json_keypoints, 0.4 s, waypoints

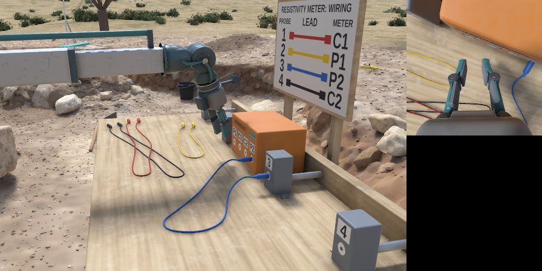R 966 80 90, 32 12 -94, 37 -93 0, 28. Base. Camera 654 -941 411, 23 92 -30, 97 -24 0
{"arm": {"points": [928.0, 65.4, 202.4, 957.2, 102.4, 89.5, 974.9, 58.0, 89.6]}, "base": [0.0, 0.0, 0.000]}

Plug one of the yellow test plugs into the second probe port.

{"arm": {"points": [938.2, 206.5, 202.4, 946.0, 253.3, 89.6, 982.9, 222.8, 89.7]}}
